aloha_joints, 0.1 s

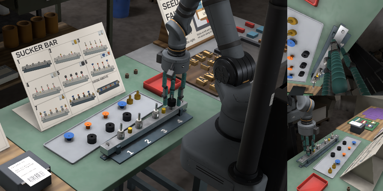R joints 44 -33 25 134 -7 24 4, 439 -159 83, 0 0 -100, -34 -94 0, 42. Torso joints 822. Camera -468 1065 1046, 55 -64 -53, -74 -67 5
[0.766, -0.582, 0.444, 2.335, -0.116, 0.421, 0.061, 0.33, 0.822]

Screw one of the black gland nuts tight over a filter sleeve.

[0.847, -0.700, 0.459, 2.293, -0.122, 0.456, -0.402, 0.33, 0.821]
